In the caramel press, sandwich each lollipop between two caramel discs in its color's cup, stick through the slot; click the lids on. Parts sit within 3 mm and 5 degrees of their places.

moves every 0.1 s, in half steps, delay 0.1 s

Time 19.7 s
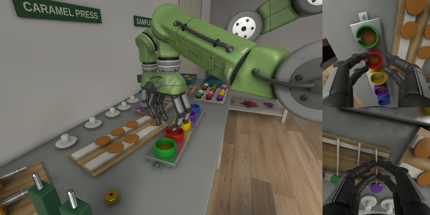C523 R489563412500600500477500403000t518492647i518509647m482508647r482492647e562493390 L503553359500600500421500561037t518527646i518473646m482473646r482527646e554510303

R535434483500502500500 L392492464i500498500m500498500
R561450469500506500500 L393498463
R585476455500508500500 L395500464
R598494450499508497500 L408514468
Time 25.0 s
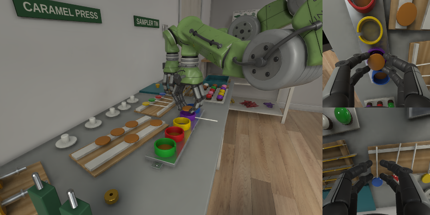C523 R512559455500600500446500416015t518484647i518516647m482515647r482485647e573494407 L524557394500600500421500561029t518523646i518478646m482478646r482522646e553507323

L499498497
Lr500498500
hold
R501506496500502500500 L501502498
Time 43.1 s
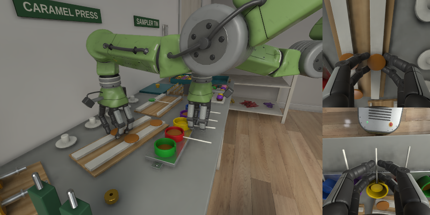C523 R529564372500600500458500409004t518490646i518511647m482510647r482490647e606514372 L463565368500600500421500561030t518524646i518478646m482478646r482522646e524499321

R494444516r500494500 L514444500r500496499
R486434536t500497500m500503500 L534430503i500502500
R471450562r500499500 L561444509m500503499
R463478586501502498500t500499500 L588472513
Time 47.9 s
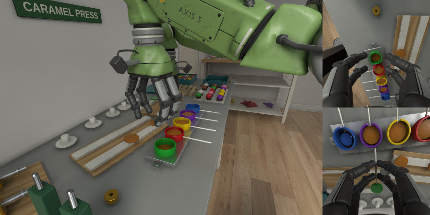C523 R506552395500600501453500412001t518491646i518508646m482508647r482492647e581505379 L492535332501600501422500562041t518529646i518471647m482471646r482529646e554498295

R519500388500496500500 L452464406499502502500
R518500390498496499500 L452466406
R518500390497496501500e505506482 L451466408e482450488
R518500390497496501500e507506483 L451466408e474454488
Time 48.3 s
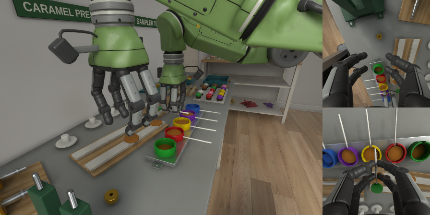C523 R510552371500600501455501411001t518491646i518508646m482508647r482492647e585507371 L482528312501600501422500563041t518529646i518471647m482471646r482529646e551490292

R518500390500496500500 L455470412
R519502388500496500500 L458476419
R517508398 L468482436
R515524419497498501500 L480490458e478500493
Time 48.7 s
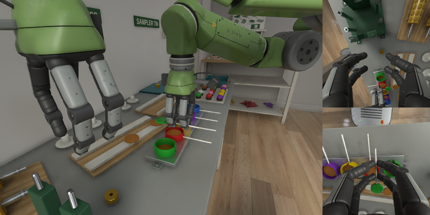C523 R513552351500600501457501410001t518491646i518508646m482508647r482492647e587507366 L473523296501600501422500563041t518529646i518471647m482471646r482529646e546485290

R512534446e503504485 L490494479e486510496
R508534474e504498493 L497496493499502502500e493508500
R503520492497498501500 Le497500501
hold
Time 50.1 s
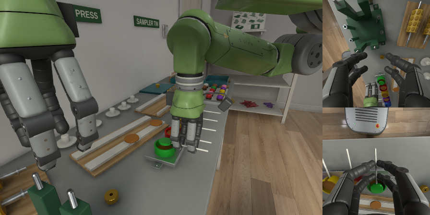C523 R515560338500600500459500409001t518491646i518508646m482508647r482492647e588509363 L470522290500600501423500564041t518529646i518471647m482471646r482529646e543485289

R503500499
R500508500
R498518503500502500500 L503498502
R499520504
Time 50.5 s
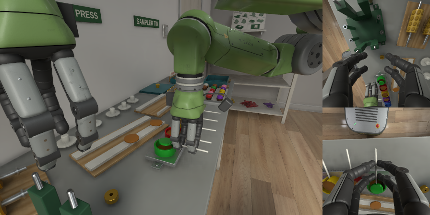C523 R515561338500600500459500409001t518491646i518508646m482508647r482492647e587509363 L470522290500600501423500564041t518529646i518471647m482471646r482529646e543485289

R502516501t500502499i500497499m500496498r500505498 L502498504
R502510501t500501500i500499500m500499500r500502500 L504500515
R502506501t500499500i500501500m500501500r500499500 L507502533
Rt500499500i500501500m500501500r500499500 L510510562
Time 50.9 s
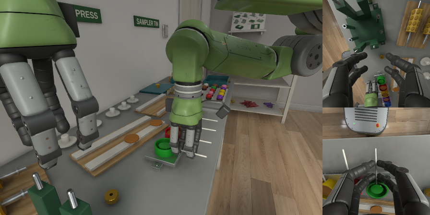C523 R515564339500600500458500409001t518491646i518508647m482508647r482491647e588510363 L470522291500600501423500564041t518529646i518471647m482471646r482529646e543485289

R504496501t500498500i500502500m500502500r500498500 L511520584498498499500
R503480502t500497500i500503500m500502500r500497500 L512532594e501520524
R504462505t500495500i500506500m500506500r500494500e497496501 L511540596e502516523
R506440523 L512544594e499520523
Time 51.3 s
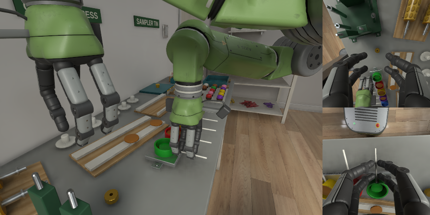C523 R515563339500600500458500409006t518489646i518510647m482510647r482489647e588510363 L472527307501600499422501563041t518529646i518471647m482471646r482529646e543489293

R512430547t500499500i500502500m500503500r500498500 L512544594502498501500
R517442579t500495500i500506500m500506500r500494500 L512544597
R524468602t500489500i500511500m500511499r500490499 L512546597
R526482613t500486500i500514500m500514499r500487499 L511546596502498501500
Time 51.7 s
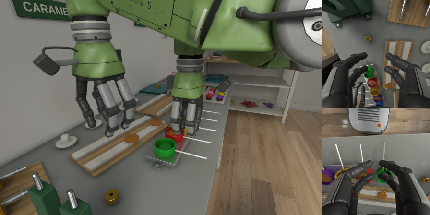C523 R517550351500600500458499409018t518483646i518517647m482517647r482483647e591507368 L474538329501600499422501562041t518529646i518471647m482471646r482529646e541495300

R526486616r500490500 L511544596
R526486613m500506500 L512546594
R526484613 L511548589
R526484613 L509552570
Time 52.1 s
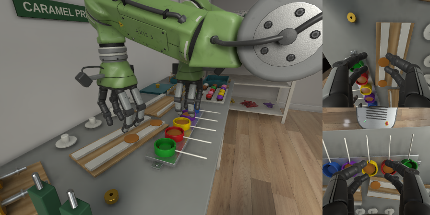C523 R521547371500600499458499409041t518471646i518528647m482528646r482472647e595507372 L475546347501600499421501562041t518529646i518471647m482471646r482529646e538498306

R527486611503498499500 L507554548502498501500
R525488603 L505546525
R521488591 L501530510
R516490563 L501514503
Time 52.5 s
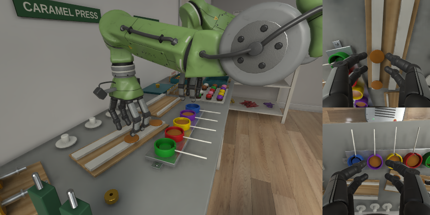C523 R526545394499600499459499409042t518471646i518529647m482529646r482472647e598505377 L476557358501600499421501561041t518529646i518471647m482471646r482529646e537501312

R511494538
R505496518 L502500497502500501500
hold
hold
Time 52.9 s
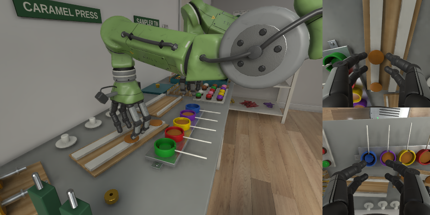C523 R528543404500600500459500409042t518471646i518529647m482529646r482471647e597503380 L476559359500600500421500561041t518529646i518471647m482471646r482529646e537502311

hold
hold
hold
R502500497 L499498497
hold
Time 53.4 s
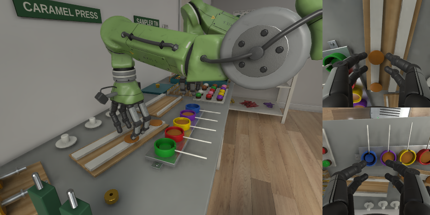C523 R528543404500600500459500409042t518471646i518529647m482529646r482471647e597503380 L476559358500600500421500561041t518529646i518471647m482471646r482529646e537502311

hold
hold
R495500497500486500500 L503516499
R490500493500470500500 L503532499t500498500i500503500m500502500r500497500
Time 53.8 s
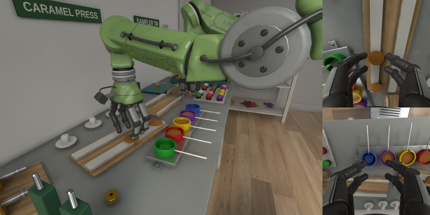C523 R528543404500600500460500409042t518471646i518529647m482529646r482471647e597503380 L476559358500600500421500561041t518529646i518471647m482471646r482529646e537502311

R483504486500464500500 L503532499t500495500i500505500m500504500r500495500
R473506482500464500500 L501520498m500504500
R463508476500464500500 L501510498t500495500i500505500m500504500r500495500
R455510470500462500500 Lt500499500i500501500m500501500r500499500
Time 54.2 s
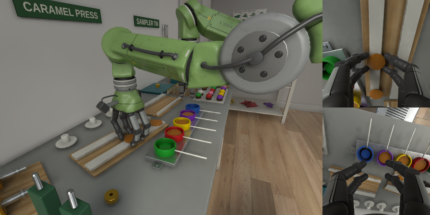C523 R523545401500600500484500401042t518471646i518529647m482529646r482471647e595503380 L476565358500600500421500561033t518524646i518476647m482475646r482525646e537503311

R452512468500464500500 Lt500497499i500505499m500505499r500495499
R450512467499464502500 L503496499
R450510467499464502500 L503480499t500497499i500506499m500505499r500495499
R452510468501462503500 L507460497i500505499
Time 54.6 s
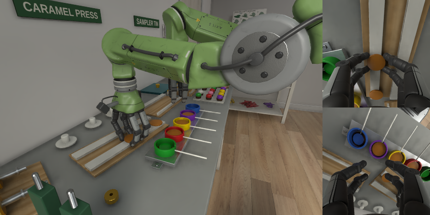C523 R512547394501600500511500401042t518471646i518529647m482529646r482471647e587502379 L476565358500600500421500561029t518523646i518477646m482477646r482523646e537503311

R452510468501464503500 L522440488
R452512468499464502500 L543430475
R453512469499464502500 L573450459i500503499
R457516471502464501500 L592480448
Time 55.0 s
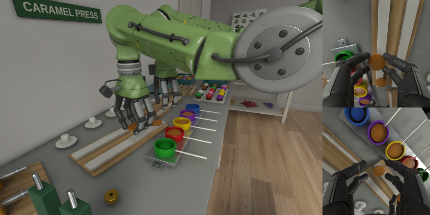C523 R500551387501600500540499408042t518471646i518529647m482529646r482471647e576499378 L484552354499600500421499561028t518523646i518478646m482478646r482522646e544503306

R465524477502464501500 L592506448
R475530483499464502500 L579518457
R487530491499464502500 L553526470
R495526497499464502500 L529524485
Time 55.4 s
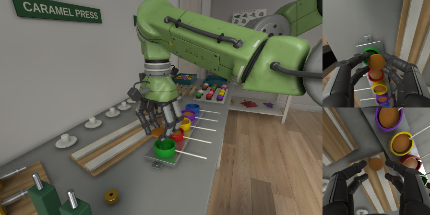C523 R494556383501600500563500422042t518471646i518529647m482529646r482471647e571498376 L500555345499600500421499561027t518522646i518479646m482478646r482522646e558506296

R498518499499462502500 L511516495
R500510500499466502500
R502504501502478501500
hold
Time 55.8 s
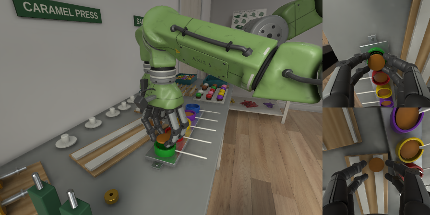C523 R494559383500600500579500438042t518471646i518529647m482529646r482471647e571498376 L501557345500600500421500561027t518522646i518479646m482478646r482522646e559507295

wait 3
R502498501
hold
hold
R503514499 L503504499
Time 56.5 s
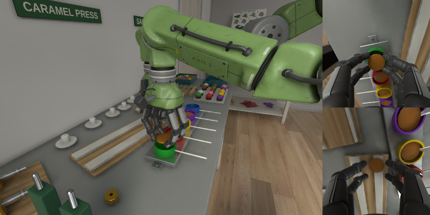C523 R494559383500600500579500439042t518471646i518529647m482529646r482471647e571498376 L501557344500600500421500561027t518522646i518479646m482478646r482522646e559507295

R503530499t500502500i500497500m500498500r500503500 L503510502m500502500
R503530499t500504500i500495500m500496500r500505500 L502512501t500499500i500501500m500501500r500499500
R502520501499500502500t500504500i500495500m500496500r500505500 Lt500501500i500499500m500499500r500501500
R502510501t500504500i500495500m500496500r500505500 L503502499t500502500i500498500m500499500r500502500
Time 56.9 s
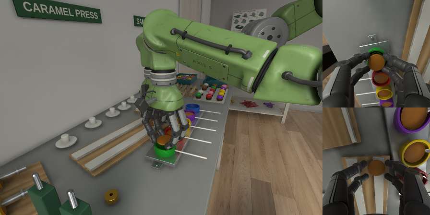C523 R494564383500600500579500439038t518473646i518527647m482527646r482474647e571499376 L501559345500600500421500561027t518522646i518479646m482478646r482522646e559507295

Rt500504500i500499500m500496500 L503496499t500503500i500498500m500498500r500503500
Rt500502499i500495498m500496499r500505498 L503482499t500503500i500497500m500497500r500503500
R502498501 L500464500t500503500i500496500m500496500r500504500
R502484501i500495499 L500442500500502500500t500503500i500495500m500496500r500504500
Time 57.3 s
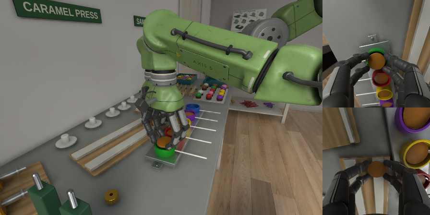C523 R494565383500600500579500439030t518477646i518523646m482524646r482478646e571499376 L501557345500600500421500561033t518525646i518476646m482475646r482525646e559506295

R503466502t500501500i500497499r500503499 L502430501m500497500
R516442508 L503440499t500502500m500498500r500502500
R533430519i500498500 L503460499
R557446538 L503480499m500499500
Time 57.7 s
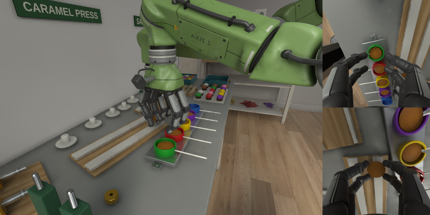C523 R495557384499600500579501439030t518477646i518522646m482523646r482478646e574498377 L501545345500600500421500562040t518528646i518472646m482472646r482528646e558502296

R577474554
R589494561
R589500564
R591502562
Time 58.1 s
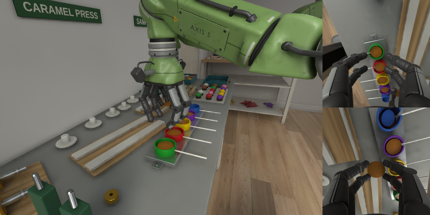C523 R508551394499600500579501439030t518477646i518522646m482523646r482478646e584501379 L501543345500600500421500562041t518529646i518472646m482471646r482529646e558501296

R587502560
R578512552
R565522543
R542524528
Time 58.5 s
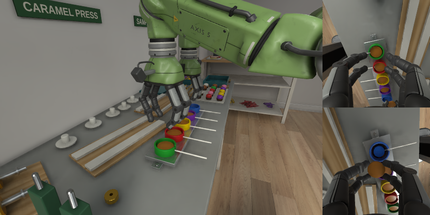C523 R526552406499600500579501439029t518477646i518522646m482523646r482478646e598503380 L501543345500600500421500562041t518529646i518472646m482471646r482529646e558501296

R520522513r500502500
R507514504
hold
Ri500498499
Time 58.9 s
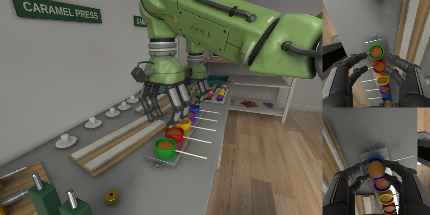C523 R531557410499600500579500439029t518477646i518522646m482523646r482478646e601505380 L501543345500600500421500562041t518529646i518472646m482471646r482529646e557501296

hold
hold
hold
R502506501
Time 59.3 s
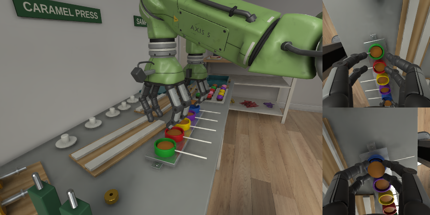C523 R531557410500600500579500439029t518477646i518522646m482523646r482478646e601505380 L501543345500600500421500562041t518529646i518472646m482471646r482529646e558501296

R502512504i500499500m500499500
R503512502r500501500
R503508499t500499500i500501500m500501500r500499500
Rt500498500i500501500m500501500r500498500
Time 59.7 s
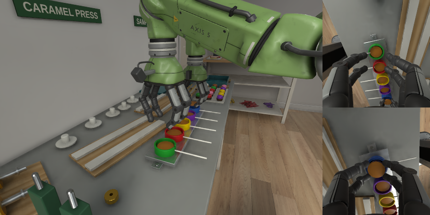C523 R531559411500600500579500439029t518477646i518522646m482523646r482478646e601506380 L501543345500600500421500562041t518529646i518472646m482471646r482529646e557501296

R503496499t500497500i500502500m500502500r500498500
R503482499t500497500i500503500m500503500r500497500
R500464500i500503500r500497500
R499442497t500498500i500504500m500503500r500495500
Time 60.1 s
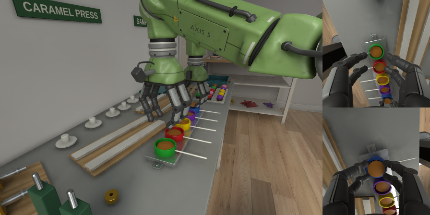C523 R531558411499600500579500439034t518474646i518524646m482525646r482476646e602506380 L501543345500600500421500562041t518529646i518472646m482471646r482529646e558501296

R499428497
R499438497t500498500i500503500
R499460497
R501482498m500501500
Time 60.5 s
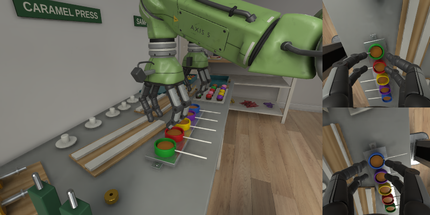C523 R531546411499600500579501439040t518472646i518528646m482528646r482472646e600501380 L501543345500600500421500562041t518529646i518472646m482471646r482529646e557501296

R501494498
hold
hold
L506500502500514500500t500498500i500502500m500502500r500498500
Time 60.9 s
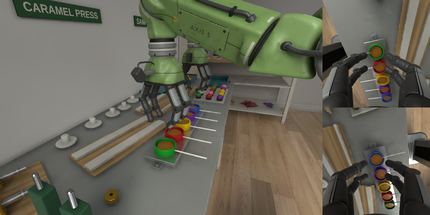C523 R531543410500600500579500439042t518471646i518529646m482529646r482471646e600500381 L501543345500600500421500562041t518529646i518472646m482471646r482529646e557501296

L512500508502530501500t500493500i500508500m500508500r500492500
Rt500500501m500500501 L521502516502536501500t500489500i500511500m500512500r500488500
L529504522500536500500t500489500i500511500m500511500r500489500
L536508529500536500500t500498500i500504499m500504499r500496499
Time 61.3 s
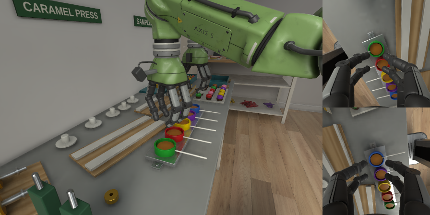C523 R531543410500600500579500439042t518471647i518529646m482529647r482471646e600500381 L505544348500600500437500578022t518519646i518481646m482481647r482519647e559501296

L544508534500538500500t500500501i500501500m500501500r500499500
L549510538500538500500t500500501i500501500m500501500r500499500
L549510538500536500500t500496499i500505499m500505499r500495499
L548510539500536500500t500498499i500501500m500501500r500499500
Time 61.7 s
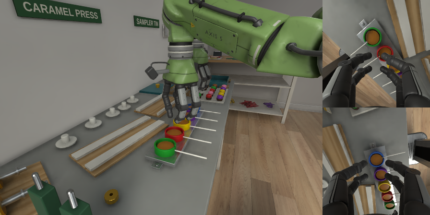C523 R531544410500600500579500439042t518471647i518529646m482529647r482471646e600500381 L513546355500600500458500591019t518518647i518483646m482483646r482517646e560501296

L548508539501536498500t500497499i500502499m500502499r500498499
L548508539503536499500t500497499i500503499m500503499r500497499
L547510538503536499500t500501500i500500501m500501500r500499500
L546516535500536500500t500499500i500503500m500503500r500497500
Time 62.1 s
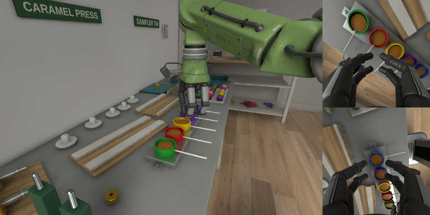C523 R531544410500600500579500439042t518471647i518529646m482529647r482471646e600500381 L524549364500600500486500599012t518514645i518486645m482486645r482513645e561502298

L543522533500536500500
L533528527501536498500i500503499r500497499
L522534514501536498500t500501501i500497501m500497501r500503501
L510532507502536501500
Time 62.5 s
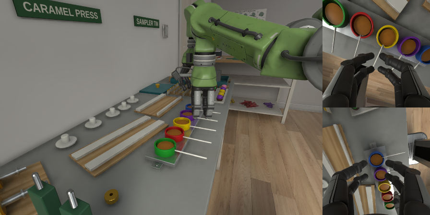C523 R531544410500600500579500439042t518471647i518529646m482529647r482471646e600500381 L531554370500600499513501599010t518514646i518488645m482488646r482512645e561503301

L504528501502536501500i500497501
L503518499502538501500
L501510498500534500500
L501504498501522498500
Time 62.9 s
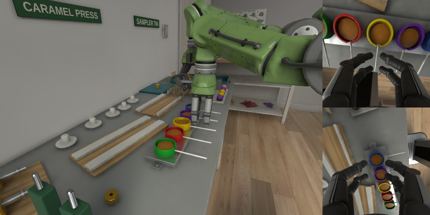C523 R531544410500600500579500439042t518471647i518529646m482529647r482471646e600500381 L531559371499600500536500593014t518515647i518485646m482485646r482515646e562504300

hold
L501500498
hold
L501502498
L504514498499498502500
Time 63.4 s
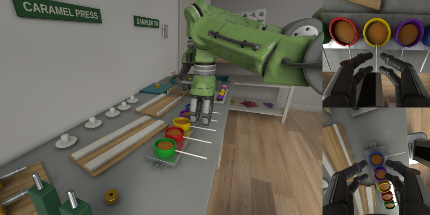C523 R531544410500600500579500439042t518471647i518529646m482529647r482471646e600500381 L531559371500600500541500591014t518515647i518485646m482485646r482515646e562504300

L504528498t500497500i500502500m500502500r500498500
L504528498t500495500i500505500m500504500r500496500
L501520498t500495500m500504500r500495500
L501510498t500495500i500505500m500505500r500495500
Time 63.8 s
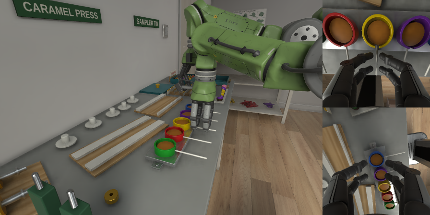C523 R531544410500600500579500439042t518471647i518529646m482529647r482471646e600500381 L532564371500600500541501591008t518512647i518488647m482487646r482513646e562506300

L501504498t500495500i500505500m500505500r500495500
Lt500495500i500505500m500505500r500495500
Lt500500499i500501500m500505500r500495500
L500498500t500497498i500504498m500503498r500497498
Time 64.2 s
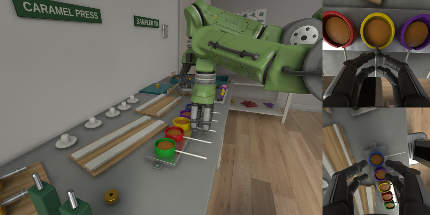C523 R531544410500600500579500439042t518471647i518529646m482529647r482471646e600500381 L532565371500600500541500591001t518508647i518491647m482491647r482509647e562506300

L497498501t500496498i500507497m500505497r500495497
Li500506497
Lt500497499i500504498m500504499r500497499
Lt500499500i500501500m500501500r500499500
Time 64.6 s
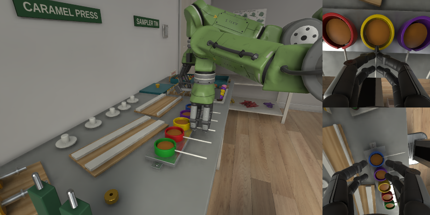C523 R531544410500600500579500439042t518471647i518529646m482529647r482471646e600500381 L531565371500600500541500591000t518508647i518491647m482491646r482508646e562506300

Lt500501499i500499500m500499500r500501500
Lt500502500i500499500m500499500r500502500
L500500500t500503500i500498500m500498500r500502500
Lt500503500i500497500m500497500r500503500
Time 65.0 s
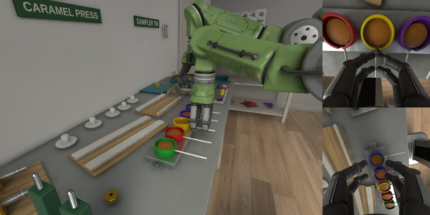C523 R531544410500600500579500439042t518471647i518529646m482529647r482471646e600500381 L531565371500600500541500591004t518510646i518490647m482490647r482510647e562506300

Lt500506500i500494500m500494500r500506500
Lt500506500i500493500
Lt500506500m500497500
Lt500504500i500496500
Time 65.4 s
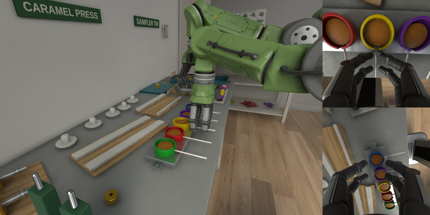C523 R531544410500600500579500439042t518471647i518529646m482529647r482471646e600500381 L531565371500600500541500591014t518515646i518485647m482485647r482515647e562506300

Li500497500
Lt500500501i500499500
L501496498t500497499i500504498m500505498r500495498
L501480498i500506499r500494498
L501462498t500497499
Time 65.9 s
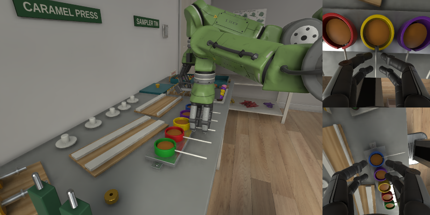C523 R531544410500600500579500439042t518471647i518529646m482529647r482471646e600500381 L531565371500600500541500591016t518516646i518485646m482487646r482514646e562506300

L501444498
L503432499t500500501i500497501m500496501r500505501
L504430498500502500500t500501501m500495502r500505502
L504440498
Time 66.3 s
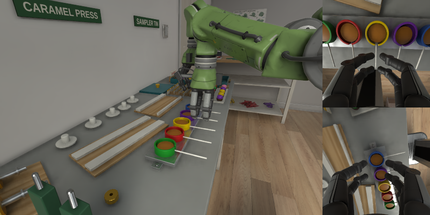C523 R531544410500600500579500439042t518471647i518529646m482529647r482471646e600500381 L531553371499600500541500591011t518515646i518487646m482488645r482512645e561502301

L502464497m500498501
hold
hold
hold
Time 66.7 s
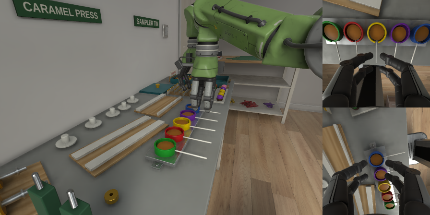C523 R531544410500600500579500439042t518471647i518529646m482529647r482471646e600500381 L531546371500600500541500591014t518515647i518485646m482485647r482515647e561499301

hold
hold
R503494499 L501494498
R503480499e497480501 L501482498e500480500
R501464498e497462501 L501464498e500462500
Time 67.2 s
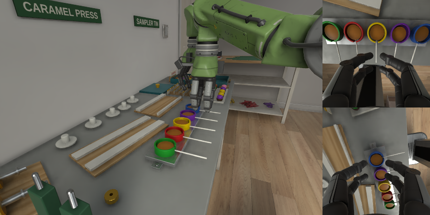C523 R531542410500600500579500439042t518471647i518529646m482529647r482471646e600498381 L531545370500600500541500591014t518515647i518485646m482485647r482515647e561498301

R501450498500500500500e497452501 L501452498e499452502
R502450497e497452501 L501450498e499454502
R501454498e497454501 L501454498e499456502
R501468498e499466502 L501468498e500464500
